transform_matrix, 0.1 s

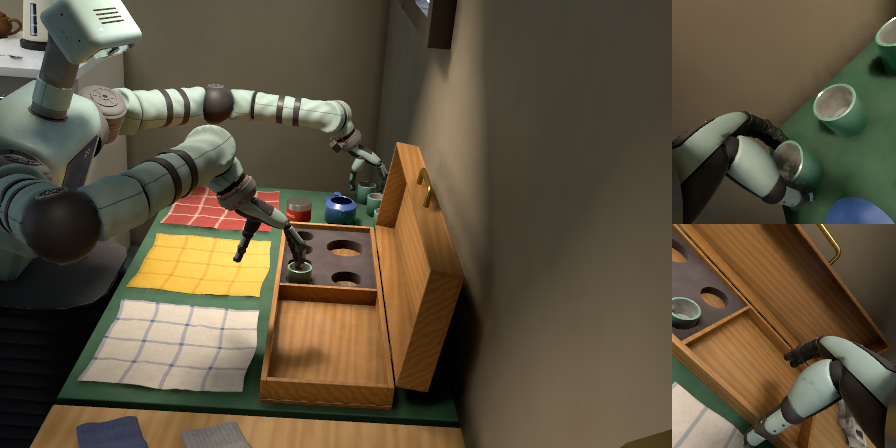R 529 -221 934, 0 0 -100, 100 0 0, 81, tips 13 -10 103, 18 89 104, 3 90 105. L 732 448 823, 0 0 -100, -99 -10 0, 57, tips 13 -5 104, 17 -74 105, 3 -75 106. Base. Camera 590 -1326 1483, 4 92 -40, 100 -1 8
right matrix: 0.000 1.000 -0.003 0.529 1.000 0.000 0.001 -0.221 0.001 -0.003 -1.000 0.934; gripper: 0.081; thumb: 0.013 -0.010 0.103; index: 0.018 0.089 0.104; middle: 0.003 0.090 0.105
left matrix: 0.104 -0.995 0.002 0.732 -0.995 -0.104 -0.001 0.448 0.001 -0.002 -1.000 0.823; gripper: 0.057; thumb: 0.013 -0.005 0.104; index: 0.017 -0.074 0.105; middle: 0.003 -0.075 0.106
base: 0.000 0.000 0.000

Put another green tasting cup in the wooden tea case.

right matrix: 0.000 1.000 -0.004 0.529 1.000 0.000 0.001 -0.221 0.001 -0.004 -1.000 0.934
left gripper: 0.048; thumb: 0.013 -0.010 0.104; index: 0.017 -0.069 0.105; middle: 0.003 -0.070 0.106
